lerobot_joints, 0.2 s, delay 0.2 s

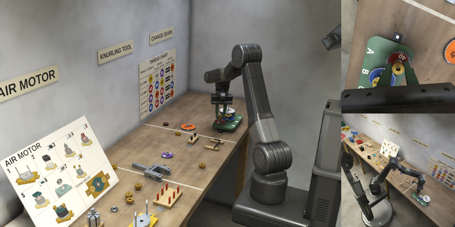R joints 43 42 69 0 69 -161, 431 -437 69, 0 0 -100, 89 46 0, 27. Torso joints 392. Base. Camera -173 1366 836, 42 -83 -37, -89 -45 1
{"j1.pos": 43.1, "j2.pos": 42.3, "j3.pos": 69.4, "j4.pos": 0.0, "j5.pos": 68.5, "j6.pos": -160.7, "grip.pos": 24, "t1.pos": 391.6, "forward.pos": 0.0, "left.pos": 0.0, "turn_left.pos": 0.0}

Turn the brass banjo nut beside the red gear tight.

{"j1.pos": 42.9, "j2.pos": 42.4, "j3.pos": 69.3, "j4.pos": -0.1, "j5.pos": 68.5, "j6.pos": -115.7, "grip.pos": 0, "t1.pos": 391.6, "forward.pos": 0.1, "left.pos": 0.0, "turn_left.pos": 0.0}
